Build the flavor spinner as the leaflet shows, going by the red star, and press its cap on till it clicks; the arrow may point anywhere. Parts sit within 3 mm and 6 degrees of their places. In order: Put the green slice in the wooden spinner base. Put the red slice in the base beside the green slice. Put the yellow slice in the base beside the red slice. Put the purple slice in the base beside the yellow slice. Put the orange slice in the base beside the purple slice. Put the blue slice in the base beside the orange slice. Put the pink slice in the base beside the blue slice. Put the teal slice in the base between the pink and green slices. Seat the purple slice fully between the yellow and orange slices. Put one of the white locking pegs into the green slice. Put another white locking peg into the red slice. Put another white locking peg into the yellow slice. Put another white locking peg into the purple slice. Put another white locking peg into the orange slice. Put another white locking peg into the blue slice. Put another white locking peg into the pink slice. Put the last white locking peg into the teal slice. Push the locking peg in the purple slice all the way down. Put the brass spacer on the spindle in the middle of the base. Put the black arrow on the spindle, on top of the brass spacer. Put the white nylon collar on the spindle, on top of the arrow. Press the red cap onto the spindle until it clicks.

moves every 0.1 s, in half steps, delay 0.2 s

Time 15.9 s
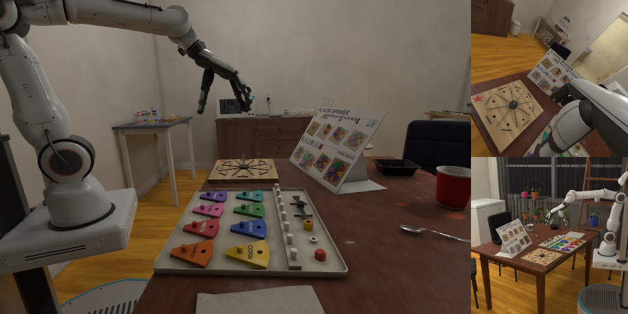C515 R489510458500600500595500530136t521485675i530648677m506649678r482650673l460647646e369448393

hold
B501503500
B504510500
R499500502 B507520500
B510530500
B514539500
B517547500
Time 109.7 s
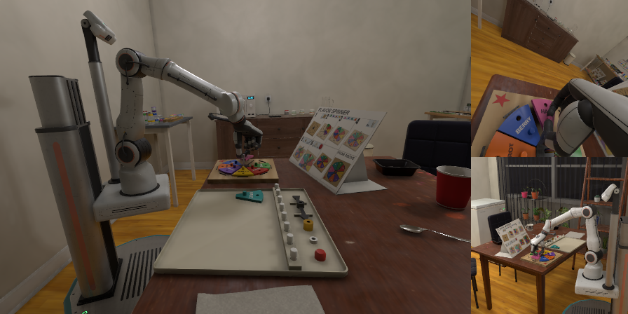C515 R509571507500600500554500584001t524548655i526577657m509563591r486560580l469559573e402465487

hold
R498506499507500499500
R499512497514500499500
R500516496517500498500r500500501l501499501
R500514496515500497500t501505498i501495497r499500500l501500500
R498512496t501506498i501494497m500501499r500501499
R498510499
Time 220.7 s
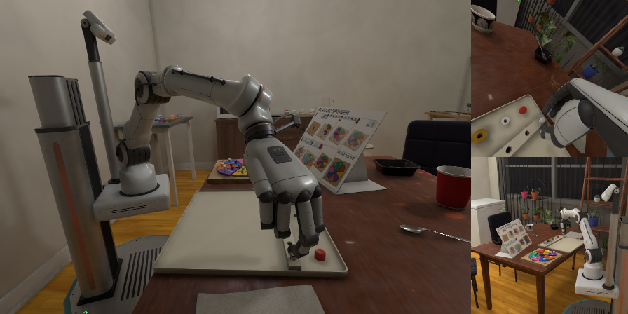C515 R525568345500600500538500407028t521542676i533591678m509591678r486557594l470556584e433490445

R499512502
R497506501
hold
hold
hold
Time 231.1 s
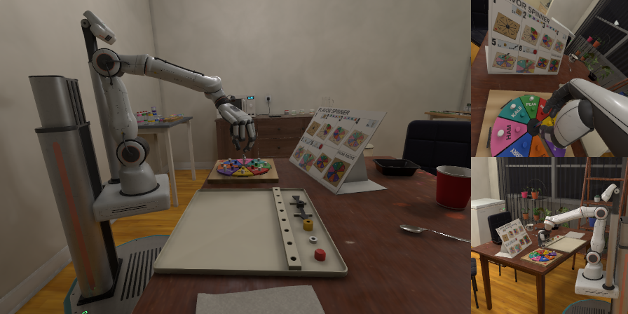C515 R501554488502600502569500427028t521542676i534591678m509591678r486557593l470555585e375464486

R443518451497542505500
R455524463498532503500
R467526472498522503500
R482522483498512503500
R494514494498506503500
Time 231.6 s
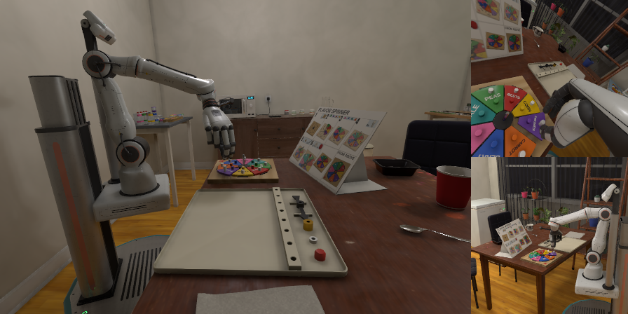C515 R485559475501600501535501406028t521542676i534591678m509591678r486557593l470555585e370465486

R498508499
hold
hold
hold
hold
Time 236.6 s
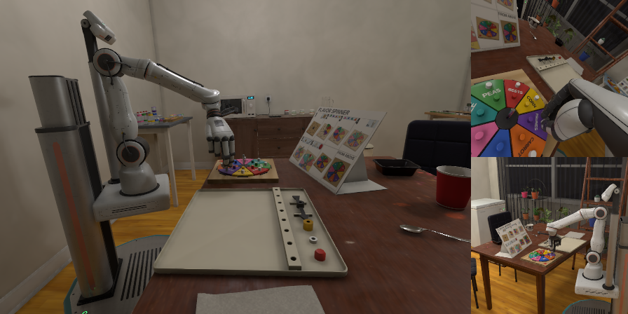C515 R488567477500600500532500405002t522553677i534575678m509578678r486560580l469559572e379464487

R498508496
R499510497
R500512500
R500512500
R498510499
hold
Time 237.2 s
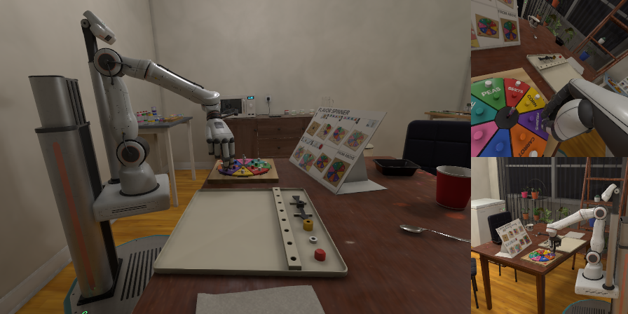C515 R488570477500600500532501405002t522553677i534575678m509578678r486560580l469559572e380464488

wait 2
Rt500507498i499497499m500495498r500501499
Rt500502499i500499499m500498499r500501500
Rt500499500i500501500m500501500r500499500
Rt500499500i500501500m500501500r500499500
Rt500498500i500502500m500502500
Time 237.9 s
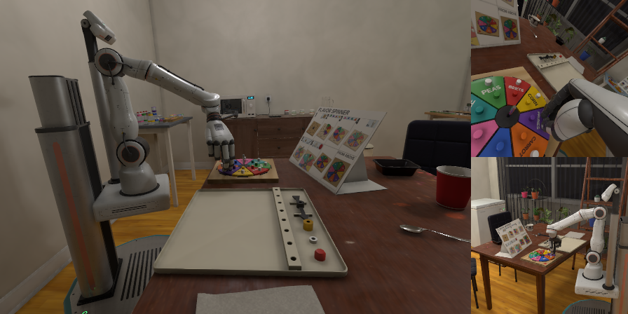C515 R488571477500600500532500405003t522552677i534576678m509579678r486560580l469559572e381464488

Rt500498500i500503500m500502500
Rt500495500i500509501m500506500r500500502l500499502
Rt500490500i500515500m500512500r500499502
Rt500492500i500512500m500510500r500498508l501498507
Ri500506500m500505500r500499506l501499505
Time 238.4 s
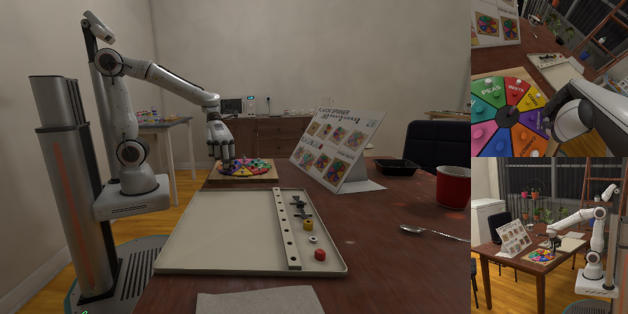C515 R488571477500600500532500405018t521546677i534585679m509586678r486559581l469558574e381464488

Rt500499500i500501500r500499504l502497505
Rr500500503l501499506
hold
Rr500500503
R500498500r500500503l500500502
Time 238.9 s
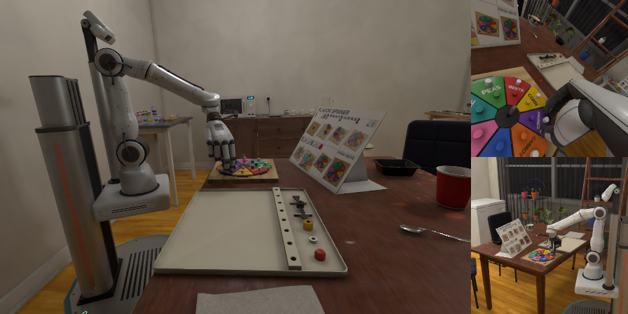C515 R488571477500600500532500405028t521541677i534591678m509591678r486557589l470555582e381464488

Rr500500503
Rr500500503
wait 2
R500486500t500499500i500501500m500501500
R500474496
R508466477500498500500
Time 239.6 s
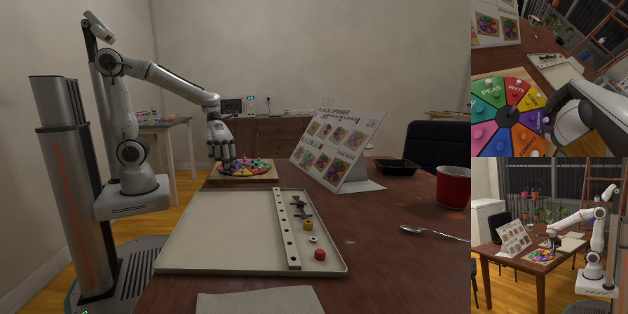C515 R488571477500600500532500405028t521541677i534591678m509591678r486557594l470555585e380464488

R520466456500496500500
R534472428500492500500
R546484404498490499500
R551492395498490499500
R551494391498490499500
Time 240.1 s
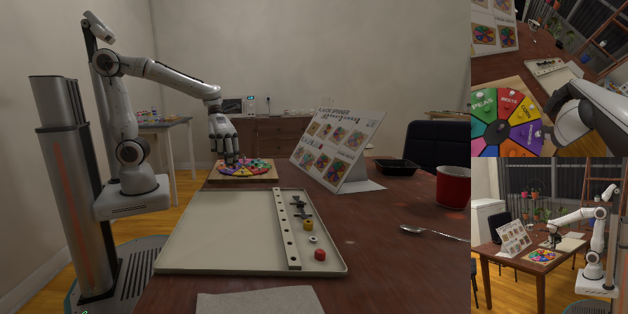C515 R494563465499600501536501407030t521540677i534592678m509592678r486557594l470555585e381464489

R551496391497490498500
R551496391497490498500
R552498394497490498500
R551500391498490496500
R550504393498490496500
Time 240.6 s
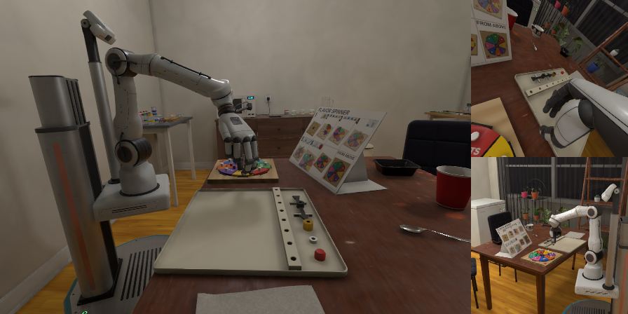C515 R508562435498600502545502411030t521540677i534592678m509592678r486557594l470555585e397464486

R552504394496490495500
R552504392496490495500
R550504393497490498500
R551508395497490498500
R550510400498490496500
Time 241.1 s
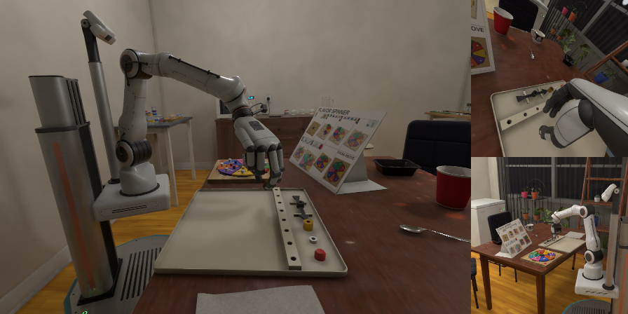C515 R524563402498600501555502417030t521540677i534592678m509592678r486557594l470555585e415469474

R545510406498492496500
R539510419498492496500
R532512435498494496500
R523512451498496496500
R515510469
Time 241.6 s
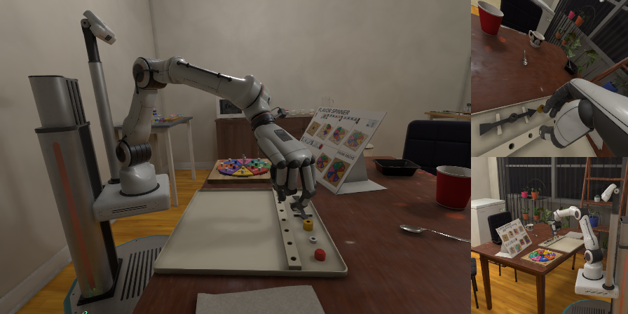C515 R535566380498600501562502421030t521540677i534592678m509592678r486557594l470555585e430480459

R508510486
R503506495
hold
R499498502498498499500
hold
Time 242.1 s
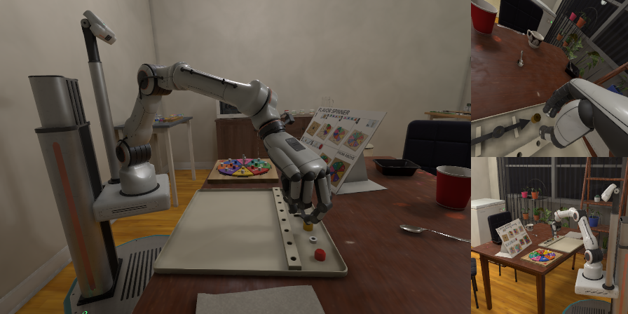C515 R538569373500600500563501422030t521540677i534592678m509592678r486557594l470555585e432483456

hold
hold
hold
R498496503
hold
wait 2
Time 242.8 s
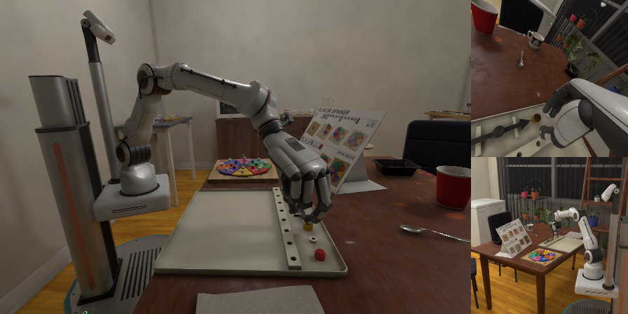C515 R538568373500600500563500423030t521540677i534592678m509592678r486557594l470555585e432483456

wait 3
R509504508
R520514514
R520526514
R513534510
R506530506
R501518503
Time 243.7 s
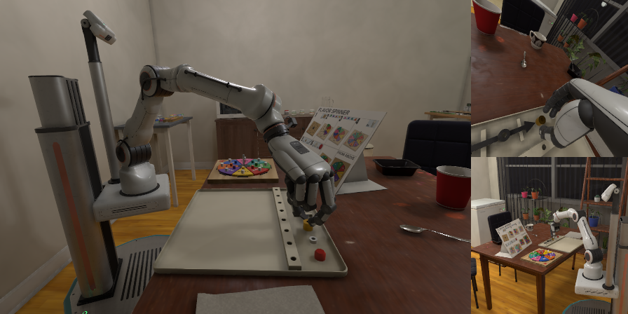C515 R542574376499600500563500423030t521540677i534592678m509592678r486557594l470555585e435485456

R497508501
hold
hold
hold
Rt500506500i500495500m500494500
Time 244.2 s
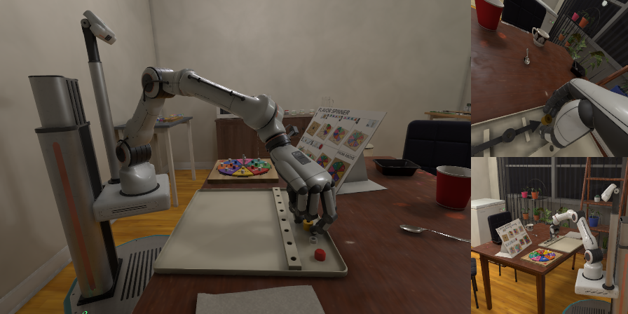C515 R543577376500600500563500423030t521541677i534592678m509592678r486557594l470555585e436486455

hold
Ri500494500m500494500
Rt500505500i500494500m500494500
Rt500504500i500494500m500494500
Rt500499500i500494500m500499499
Rt500504498i499498499m500497498l500500499
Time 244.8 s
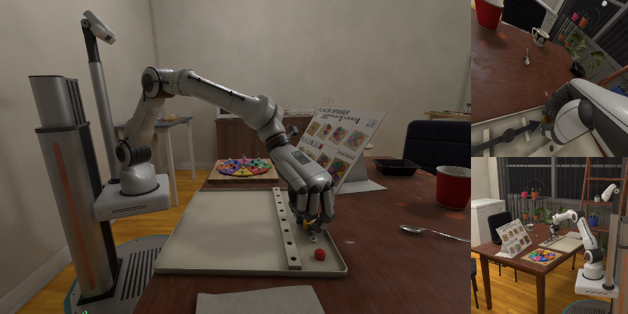C515 R543577376500600500563500423016t521546677i534584679m509584679r486557594l470555585e436486455

Rt501510497i499498498m500496497r500500497l500501497
Rt501514496i499497498m500495498r500500496l501501496
Rt501511498i499497499r500500496l501501496
R499492502i499496499r500500496l501501496
R499482502r500500496
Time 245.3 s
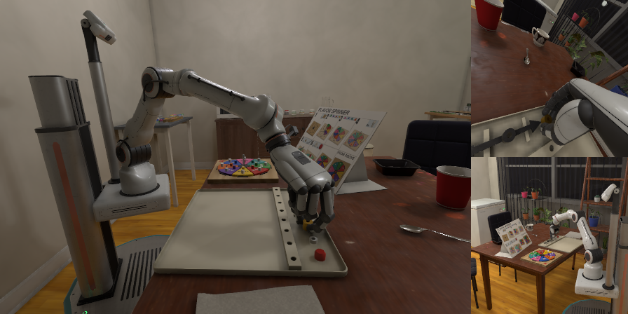C515 R543577376500600500563500423015t522547677i534584678m509584678r486557590l470557580e436486455

R497470505r500500496l501501497
R495460513t500510497i499495498r499501496l500501497
R488454533500496500500r499501496l500501497
R479452562500492500500t501512496i499494498m499494497r500501496l500501497
R471454587500488500500t501513496r500501496l500501497
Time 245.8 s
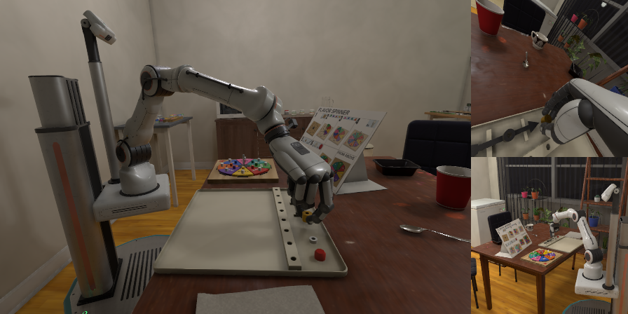C515 R541568381500600500565500424015t521547677i534584678m509584678r486558583l469558575e433482458

R468462604500486500500l500501497
R463468613502486501500r499502498
R463472617502484501500
R463476617503484502500
R463480617503484502500
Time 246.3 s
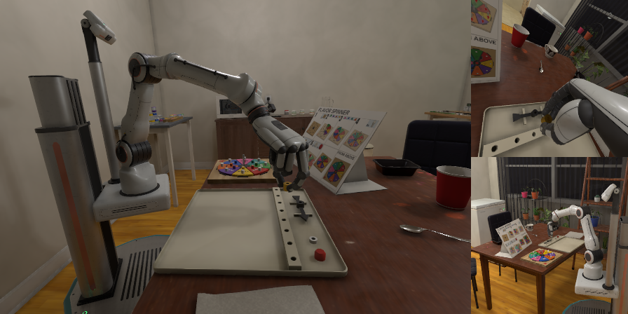C515 R533560407501600498573498432014t522548676i534584678m508584678r486560580l469560572e416470474

R462482619503484502500
R461484616502484504500
R462486619502484504500
R462488619503484502500
R463490617503484502500
